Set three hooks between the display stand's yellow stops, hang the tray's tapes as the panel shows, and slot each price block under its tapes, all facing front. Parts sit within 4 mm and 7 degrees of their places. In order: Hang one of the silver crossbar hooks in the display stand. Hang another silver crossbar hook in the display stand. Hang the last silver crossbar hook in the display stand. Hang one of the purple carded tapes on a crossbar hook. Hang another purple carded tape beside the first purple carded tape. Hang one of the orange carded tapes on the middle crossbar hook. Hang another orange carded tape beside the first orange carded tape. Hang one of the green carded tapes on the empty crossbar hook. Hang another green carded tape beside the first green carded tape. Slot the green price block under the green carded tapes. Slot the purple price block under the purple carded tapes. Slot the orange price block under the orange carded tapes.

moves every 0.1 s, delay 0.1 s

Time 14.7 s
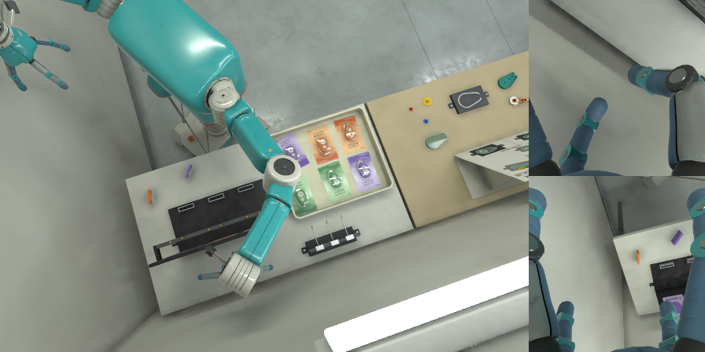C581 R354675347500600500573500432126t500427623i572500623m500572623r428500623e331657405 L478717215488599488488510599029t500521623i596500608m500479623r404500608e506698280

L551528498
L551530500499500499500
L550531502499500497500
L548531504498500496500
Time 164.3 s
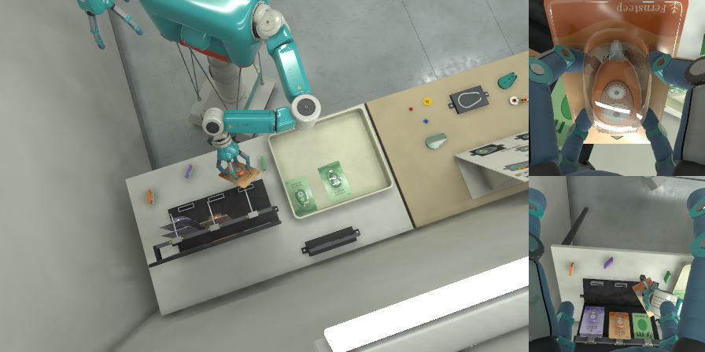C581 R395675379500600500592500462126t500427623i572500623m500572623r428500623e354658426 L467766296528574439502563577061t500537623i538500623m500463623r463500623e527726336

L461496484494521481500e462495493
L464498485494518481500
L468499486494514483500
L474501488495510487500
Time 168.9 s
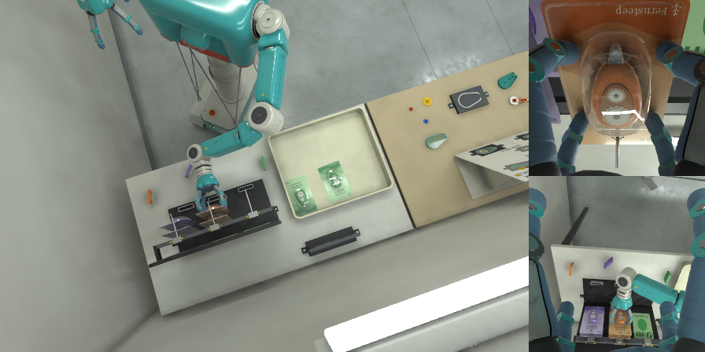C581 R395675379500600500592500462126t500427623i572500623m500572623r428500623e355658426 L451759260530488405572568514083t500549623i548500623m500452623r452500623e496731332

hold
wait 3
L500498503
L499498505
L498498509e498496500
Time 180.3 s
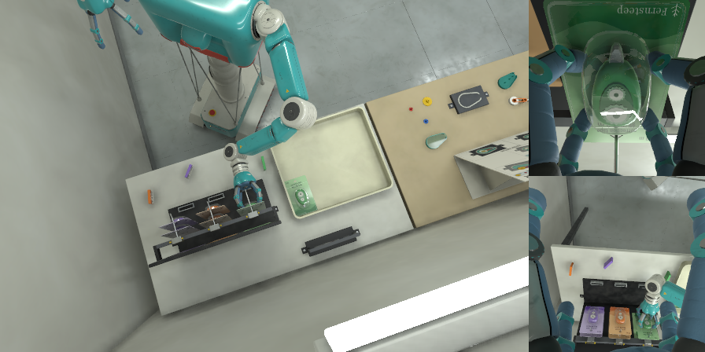C581 R395675379500600500592500462126t500427623i572500623m500572623r428500623e355658426 L484759263530482406572568510061t500537623i538500623m500462623r463500622e522725335

Lt500497499i496500499m500504499r504500499
Lt500501500i501500500m500499500r499500500
Lt500502500i502500500m500498500r498500500
Lt500503500i503500500m500497500r497500500
Lt500504500i504500500m500497500r496500500
Lt500512500i511500500m500488500r488500500
Lm500490500
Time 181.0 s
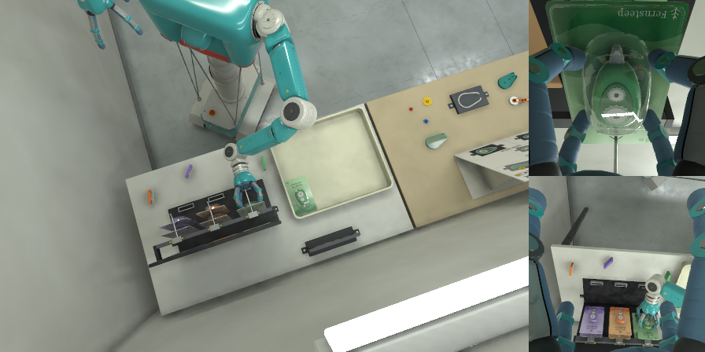C581 R395675379500600500592500462126t500427623i572500623m500572623r428500623e355658426 L484760263530483406572568511069t500541623i541500623m500459623r459500623e522725335

Lm500492500
Lt500503500i504500500
Lr499500500
hold
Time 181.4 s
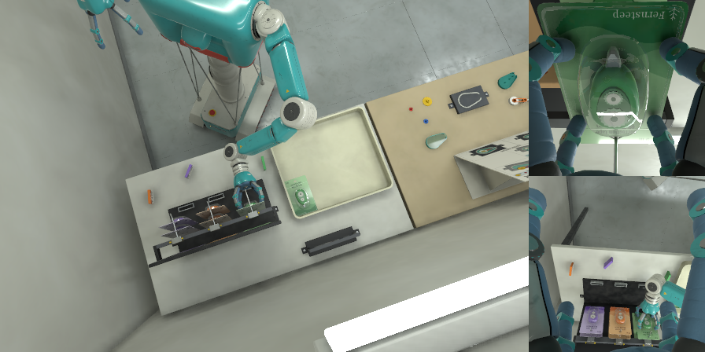C581 R395675379500600500592500462126t500427623i572500623m500572623r428500623e355658426 L484760263530483406572568511089t500551623i550500623m500449623r449500623e522725335

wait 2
L499498502t500497500i496500500m500504500r504500500
L499498504t500491500i487500500m500513500r513500500
L497498510t500498500i498500500m500502500r502500500
L496499515t500493500i491500500m500509500r510500500e499497500
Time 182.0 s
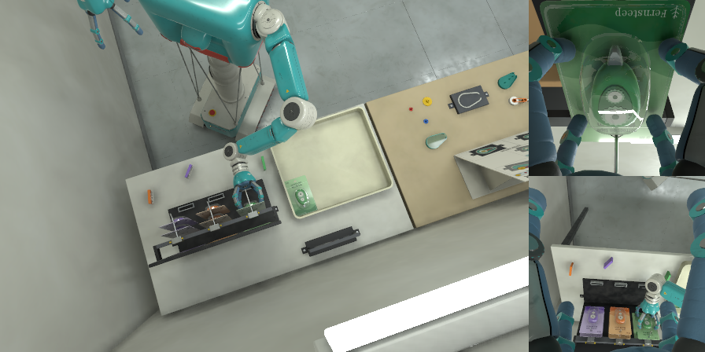C581 R395675379500600500592500462126t500427623i572500623m500572623r428500623e355658426 L484760263530483406572568511082t500548623i548500623m500452623r452500623e522725335

L493499523t500501500i502500500m500498500r498500500e496496499
L491498529e495499499
L490499531t500502500
L491499531
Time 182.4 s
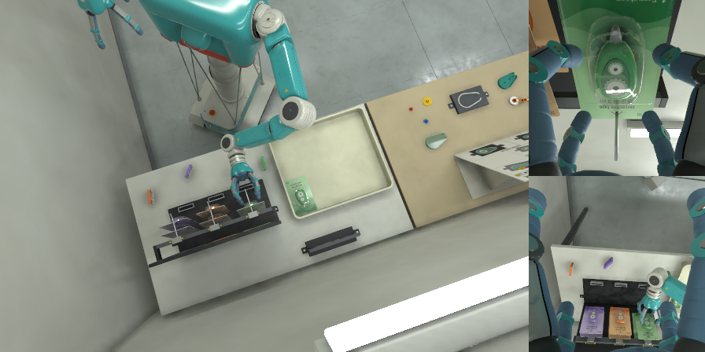C581 R395675379500600500592500462126t500427623i572500623m500572623r428500623e355658426 L481760273530483406572568511076t500546623i544500623m500456623r456500623e521724335

L493500525500500502500
L496498517501500506500e502506500
L500498511501501511500
L503498507501502516500
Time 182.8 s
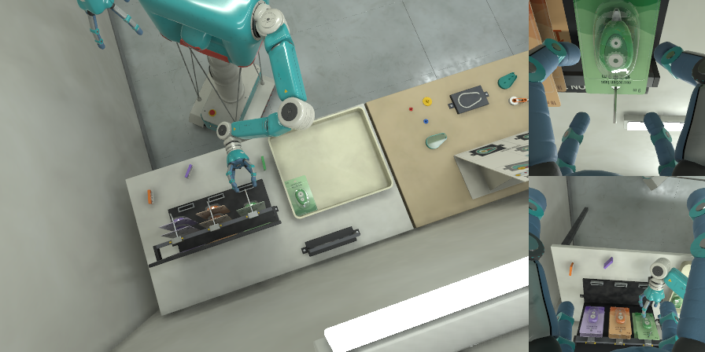C581 R395675379500600500592500462126t500427623i572500623m500572623r428500623e355658426 L477760283531485406569571511079t500546623i546500623m500454623r454500623e521725334

L505497506502501521500
L506498506503501524500
L507498506503500527500
L508498506503499528500e516499506
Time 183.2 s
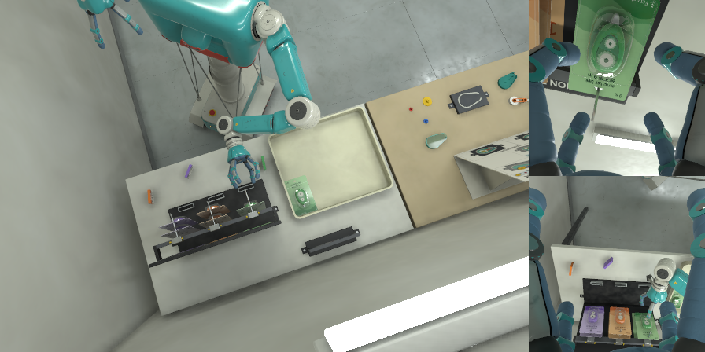C581 R395675379500600500592500462126t500427623i572500623m500572623r428500623e355658426 L479760286531498405545588513079t500546623i546500623m500454623r454500623e527727336

L510498506503497528500
L511498506503496529500
L514499505504494528500
L516499505504492527500
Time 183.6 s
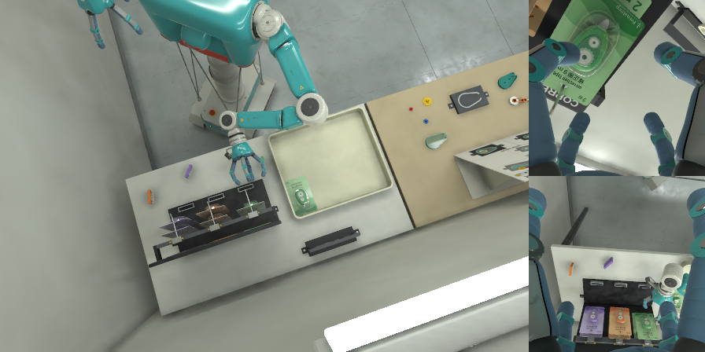C581 R395675379500600500592500462126t500427623i572500623m500572623r428500623e355658426 L483760289533516407503598518079t500546623i546500623m500454623r454500623e535727339

L518499506503491527500
L519500505503490527500e521496512
L520500504503488526500e517494511
L520500504503487525500
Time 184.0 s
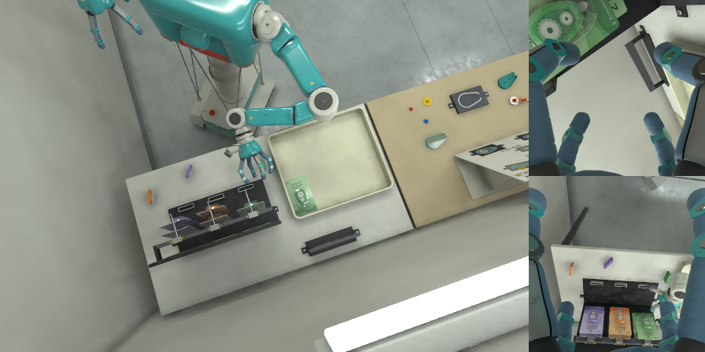C581 R395675379500600500592500462126t500427623i572500623m500572623r428500623e354657426 L491761291534535413460589520079t500546623i546500623m500454623r454500623e544727344

L520502503504486525500
L521501501504485524500
L521502500503484523500
L520503500503483523500
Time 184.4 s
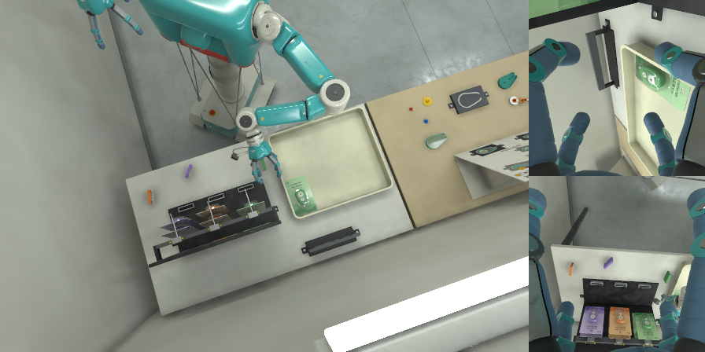C581 R395675379500600500592500462126t500427623i572500623m500572623r428500623e354657426 L500762292536553423426566512079t500546623i546500623m500454623r454500623e551725350

L520503499504482522500
L520504498504481521500
L519504496504480521500e510493510
L518505495504480521500
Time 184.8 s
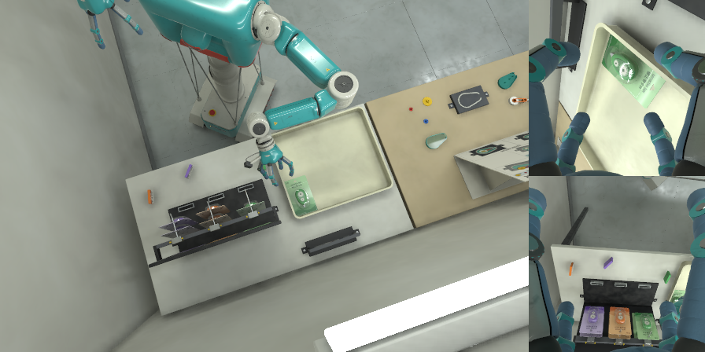C581 R395675379500600500592500462126t500427623i572500623m500572623r428500623e354657426 L509765292535569436408538491079t500546623i546500623m500454623r454500623e557723355

L517505494504480520500
L517506493505480519500
Re500499500 L515506492506480518500e503518501
L514507491506481516500e499537497
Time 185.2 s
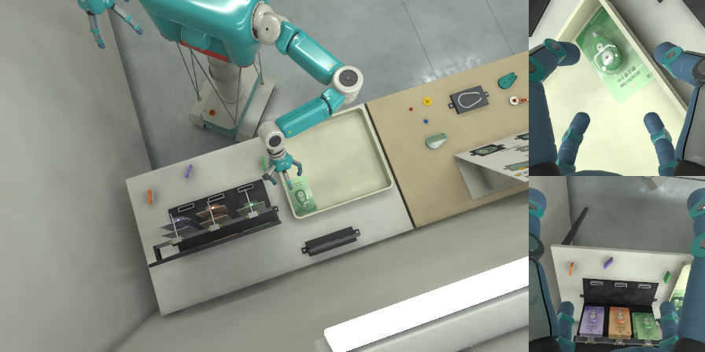C581 R395675379500600500592500462126t500427623i572500623m500572623r428500623e355658426 L516768289529583452408510462079t500546623i546500623m500454623r454500623e560722358

L515509490507480516500e495544495
L516509488508479516500e489544493
L516510487510478516500e483537490
L516511485511478515500e480525488
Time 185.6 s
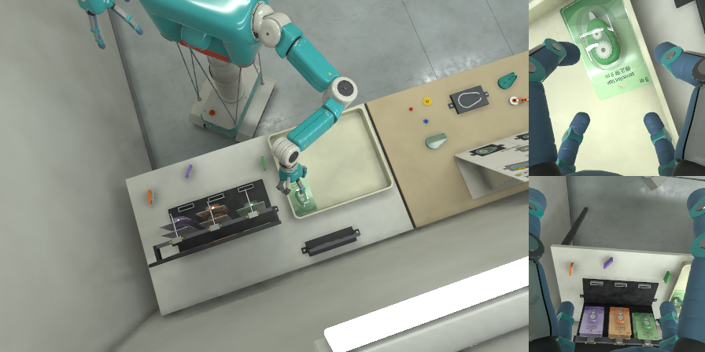C581 R395675379500600500592500462126t500427623i572500623m500572623r428500623e355657427 L522773285519593469424494436079t500546623i546500623m500454623r454500623e557739356

L516511484511481513500e479513486
L515511483511484511500
L514509485511487508500
L514508488509491506500
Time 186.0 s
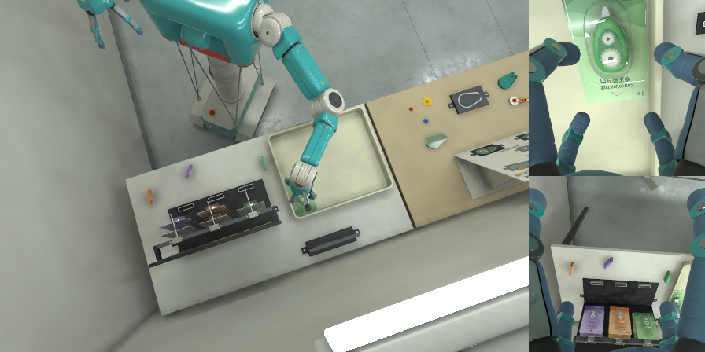C581 R395675379500600500592500462126t500427623i572500623m500572623r428500623e355657427 L529779278505599490448494415079t500546623i546500623m500454623r454500623e548746349

L510504493505495503500
L504501498
L501498500
hold
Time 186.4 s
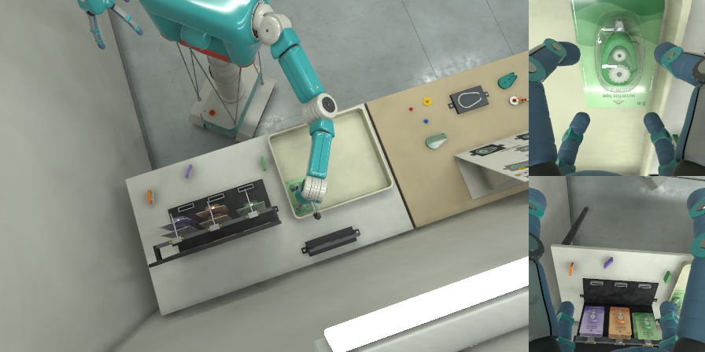C581 R395675379500600500592500462126t500427623i572500623m500572623r428500623e355657427 L532781275500600500455500410079t500546623i546500623m500454623r454500623e542744345

L500499500500500500500
L500508501
L500519503500501500500
L500525502
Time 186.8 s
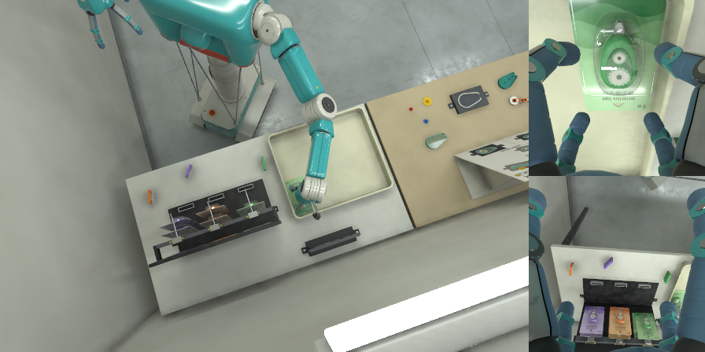C581 R395675379500600500592500462126t500427623i572500623m500572623r428500623e355657427 L532784275500600500455500411079t500546623i546500623m500454623r454500623e542744345

L500526501
L500521501
L501514501
L501506500500500500500
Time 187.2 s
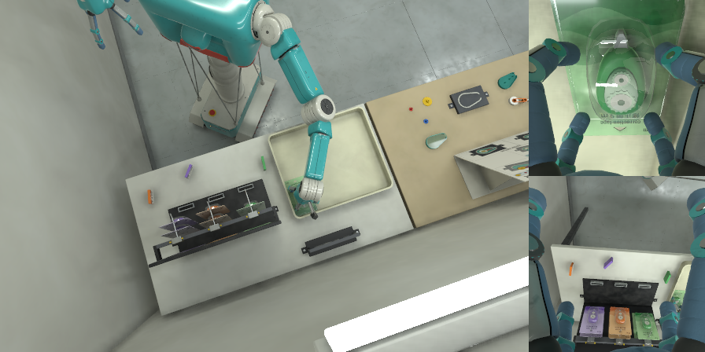C581 R395675379500600500592500462126t500427623i572500623m500572623r428500623e355657427 L532794276500600500455500411079t500546623i546500623m500454623r454500623e542750347

L500501501
hold
hold
Lt500497500i497500500m500503500r503500500
Lt500495500i495500500m500505500r505500500
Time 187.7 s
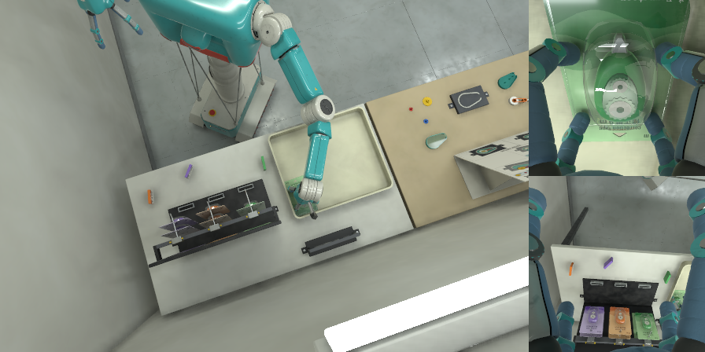C581 R395675379500600500592500462126t500427623i572500623m500572623r428500623e355657427 L532796276500600500455500411079t500546623i546500623m500454623r454500623e542751347

Lt500495500i495500500m500505500
Lt500495500i495500500m500505500r505500500
Lt500495500i495500500m500505500r505500500
Lt500499500i498500500m500502500r502500500
Lt500494499i490500499m500509499r509500499
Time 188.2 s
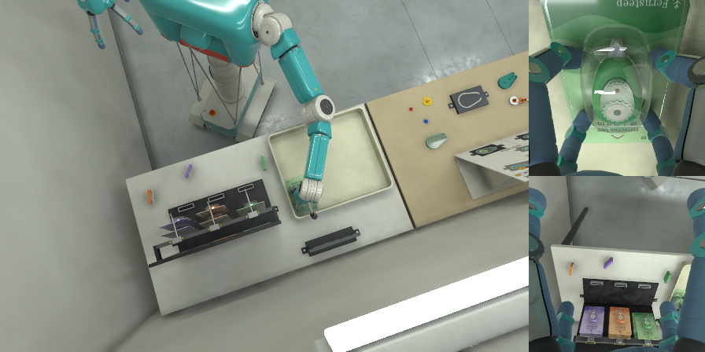C581 R395675379500600500592500462126t500427623i572500623m500572623r428500623e355657427 L532796276500600500455500411066t500540623i541500623m500461623r461500623e542751347

Lt500489497i482500496m500516496r516500496
Lt500485497i478500495m500519495r519500495
L500497500
L501496501t500487497
L501491502
L502485503
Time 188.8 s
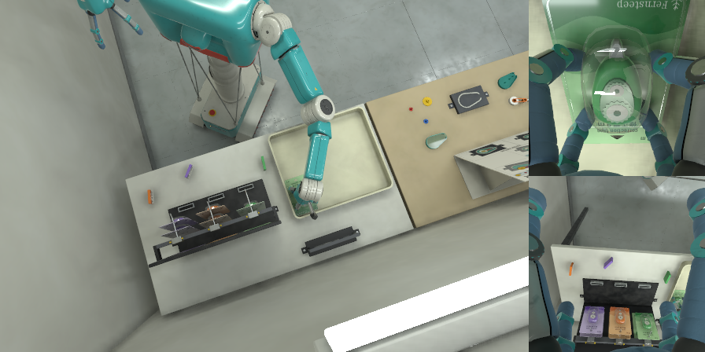C581 R395675379500600500592500462126t500427623i572500623m500572623r428500623e355657427 L532795276500600500455500411061t500539623i539500623m500464623r464500622e542750347

L502477504
L502471505
L502475505500504499500
L500484504499508498500
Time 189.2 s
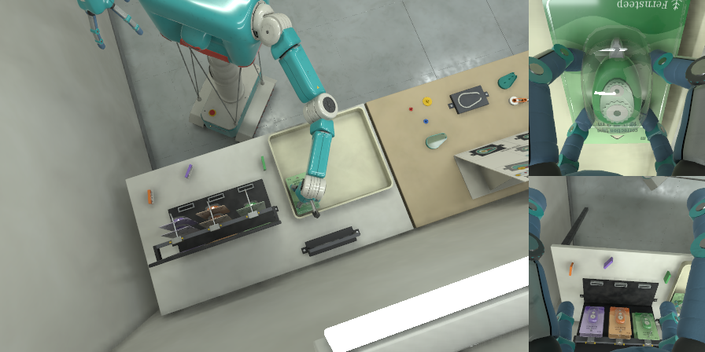C581 R395675379500600500592500462126t500427623i572500623m500572623r428500623e355657427 L533786277500600500455500411061t500539623i539500623m500464623r464500622e544747347

L499489504497513498500
L499491505496517497500
L498490507496521496500e513496508
L497490508496525495500e515495510
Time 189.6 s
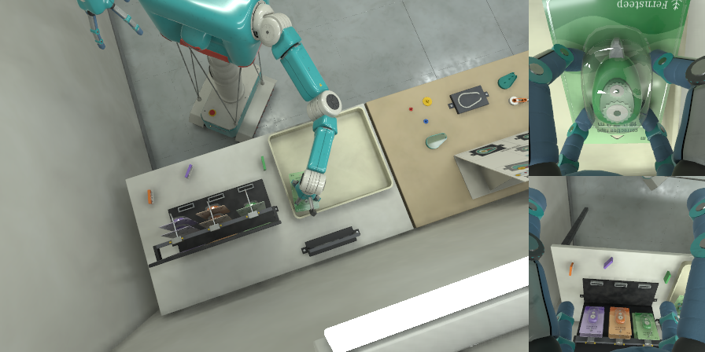C581 R395675379500600500592500462126t500427623i572500623m500572623r428500623e355657427 L533781279503600496439499421061t500539623i539500623m500464623r464500622e547746349

L496490509495527495500
L495490509495527494500
L494489511496527493500
L492489513497527492500
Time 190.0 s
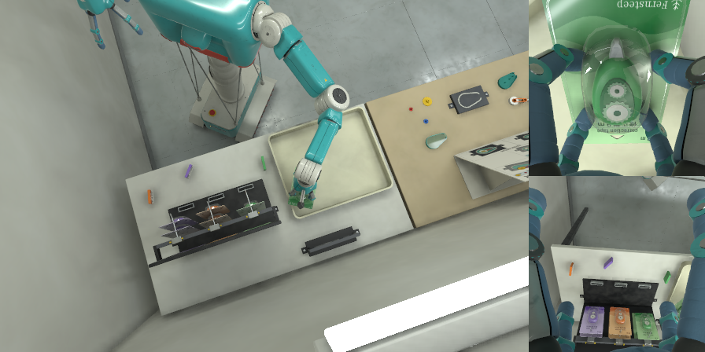C581 R395675379500600500592500462126t500427623i572500623m500572623r428500623e355657427 L531777282508599487413500451061t500539623i539500623m500464623r464500622e554744353

L491489514497526492500
L491490515497526492500
L490490516497527491500
L488490516497527490500
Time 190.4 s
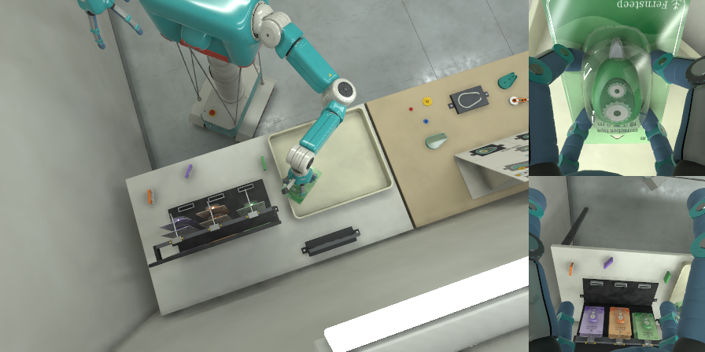C581 R395675379500600500592500462126t500427623i572500623m500572623r428500623e355657427 L528773287512597478401511490061t500539623i539500623m500464623r464500622e559741358

L487490517498526490500
L486491517498525490500
L485492516497525489500
L484493516497525488500
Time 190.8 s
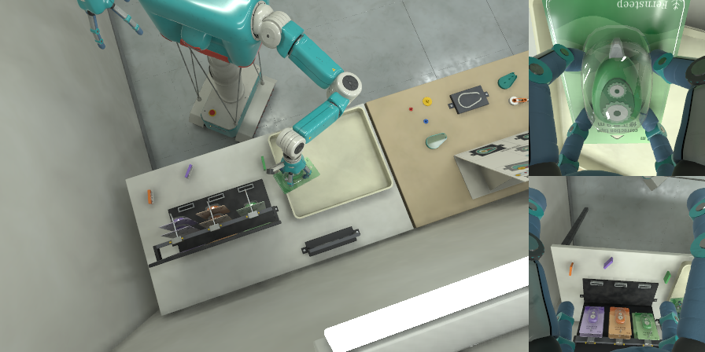C581 R395675379500600500592500462126t500427623i572500623m500572623r428500623e355657427 L522770294516594469408526529061t500539623i539500623m500464623r464500622e563737361

L483494516497525488500
L483494515497525487500
L481495514497524486500i480501494m501516496r516501496
L480496513496523486500
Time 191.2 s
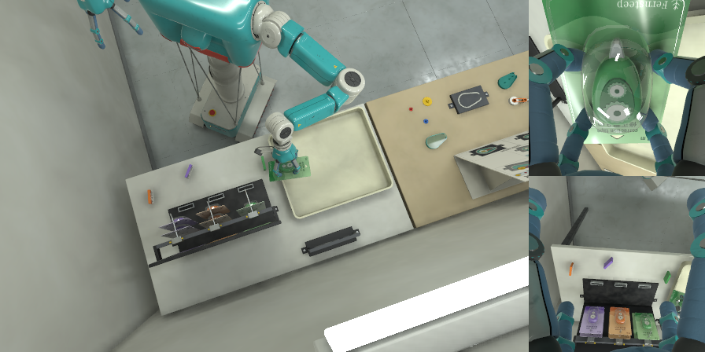C581 R395675379500600500592500462126t500427623i572500623m500572623r428500623e355657427 L515767301519588457432543560061t500539623i539500623m500464623r464500622e564734362

L479498511496523485500i480501495m501516496r516501496
L477498509496523484500i480501495m501516496r517501496
L475499507495522483500i480501495m501516496r517501496
L474500504495521482500i480501495m501516496r516501496
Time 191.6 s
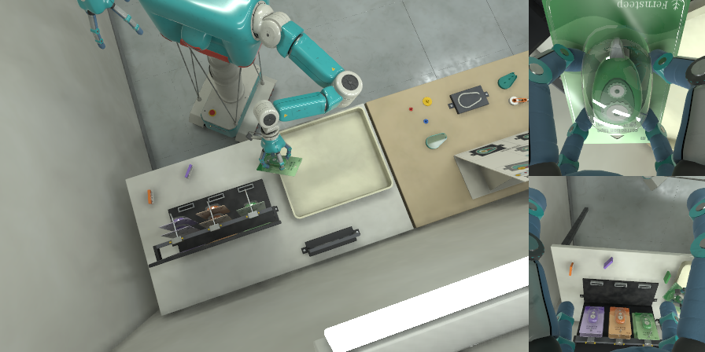C581 R395675379500600500592500462126t500427623i572500623m500572623r428500623e355657427 L505766305521581445469559575061t500539623i539500623m500464623r464500622e561734359

L473500501495519481500i480501495m501516496r516501496
L471500498494518480500i480501495m501516496r516501496
L468500493494518479500i480501495m501516496r517501496
L467500488495517479500i480501495m501516496r517502496
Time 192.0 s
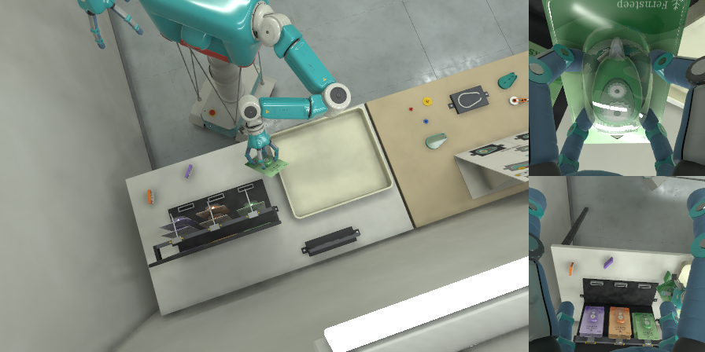C581 R395675379500600500592500462126t500427623i572500623m500572623r428500623e355657427 L493766305524569432511568573061t500539623i539500623m500464623r464500622e552739350

L468499485496514480500i480502495m501516496r516502496
L470498484496511482500i480502495m501516496r516502496
L475497484497508486500i480502495m501516496r517502496e473496486
L481497486498506490500i480502495m501516496r517502496
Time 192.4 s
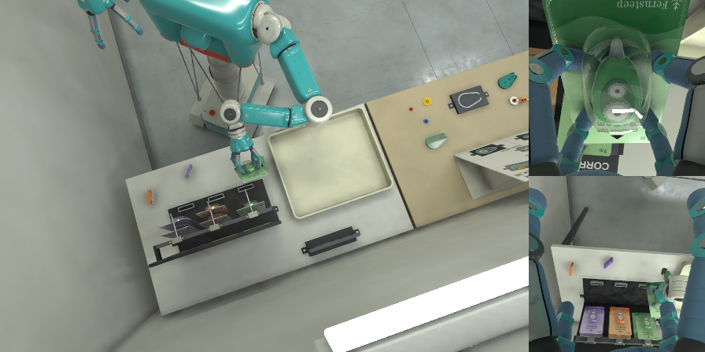C581 R395675379500600500592500462126t500427623i572500623m500572623r428500623e355657427 L479766298527557422547563562061t500539623i539500623m500464623r464500623e537741341

L489497492499504495500i480502495m501516496r517502496
L496498498i480502495m501516496r517502496
Li480502495m501516496r517502496
Li480502495m501516496r517502496
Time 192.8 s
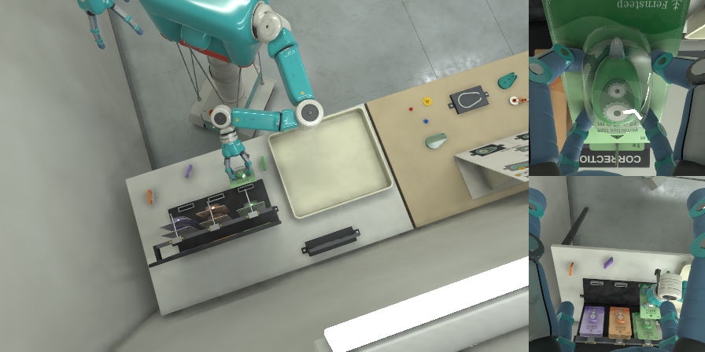C581 R395675379500600500592500462126t500427623i572500623m500572623r428500623e355657427 L473766294527553419556559558061t500539623i539500623m500464623r464500623e531739339

Li480502495m501516496r517502496
L501490498i480502495m502516496r517502496
L502478495499499499500i480502495m502516496r517502496
L502471494i480502495m502516496r517502496
L502471494499499499500i480502494m502516496r517502495
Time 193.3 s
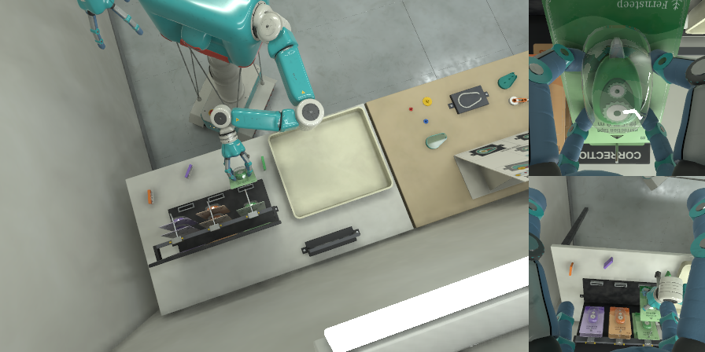C581 R395675379500600500592500462126t500427623i572500623m500572623r428500623e355657427 L474761293528552419556559558061t500539623i539500623m500464623r464500623e531737338

L502475495i480502494m502516496r517502495
L502482496499500500500i480502494m502516496r517502495
L502491495497500499500i480502495m502516496r516502496
L503500493496500498500i480502495m502516496r516502496
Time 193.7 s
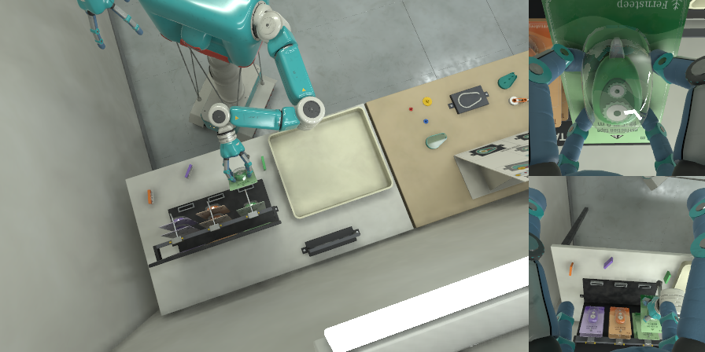C581 R395675379500600500592500462126t500427623i572500623m500572623r428500623e355657427 L474751290529551419556559558061t500539623i539500623m500464623r464500623e531733338

L502504494496500499500i480502495m502516496r516502496
L502504495497500500500i480502495m502516496r516502496
L503504494496500499500i480502495m502516496r516502496
L503505493494500498500i480502495m502516496r516502496
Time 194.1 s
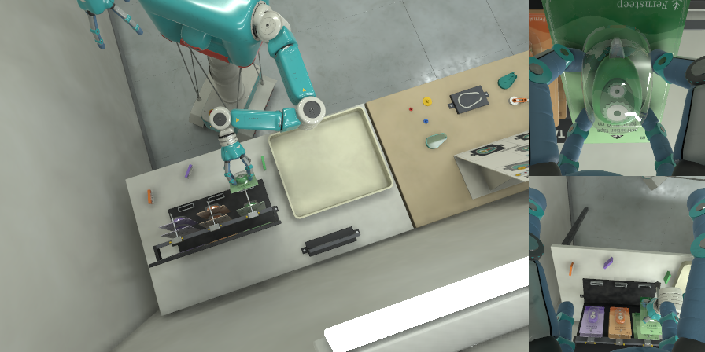C581 R395675379500600500592500462126t500427623i572500623m500572623r428500623e355657427 L475753287530546416557561554061t500539623i539500623m500464623r464500623e531734338

L503507490491500497500i480502495m502516496r516502496
L505509487487500496500i480502495m502516496r516503496
L506508484484500494500i480502495m502516496r516503496
L506507482482500493500i480503495m502516496r516503496
